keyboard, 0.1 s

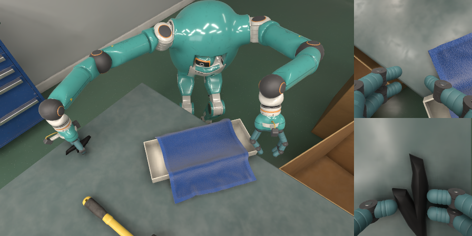R -407 771 436, 1 100 -2, -69 2 73, 34, tips 0 -27 130, 12 24 130, -12 24 130. L 311 664 356, 13 89 -45, -97 21 14, 29, tips 0 24 145, 12 -22 146, -12 -22 146. Camera 773, -1 80 60, 100 1 0

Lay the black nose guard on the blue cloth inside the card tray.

R> x14
